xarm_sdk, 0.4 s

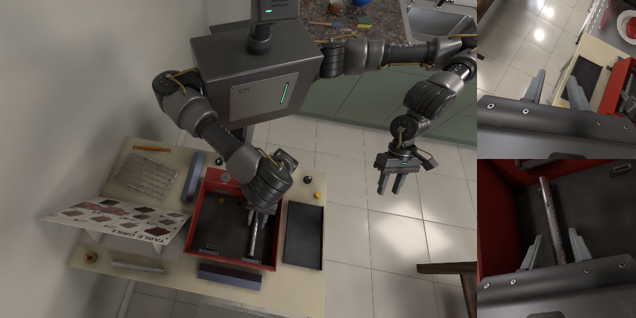R 441 -89 88, 52 -33 -79, -51 -86 2, 42. L 510 297 345, 60 -15 -79, -25 -97 0, 38. Base. Camera 576 -252 1027, -40 18 -90, 31 95 5
right.set_servo_cartesian([441.5, -88.7, 87.6, 178.5, -38.1, -29.8])
right.set_gripper_position(325)
left.set_servo_cartesian([510.3, 296.9, 345.4, 180.0, -38.0, -14.5])
left.set_gripper_position(296)
base.move(0.0, 0.0, 0.0)

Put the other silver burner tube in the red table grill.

right.set_servo_cartesian([452.5, -99.8, 158.6, 178.2, -37.6, -32.3])
left.set_servo_cartesian([509.8, 297.1, 345.7, 179.9, -38.0, -14.5])
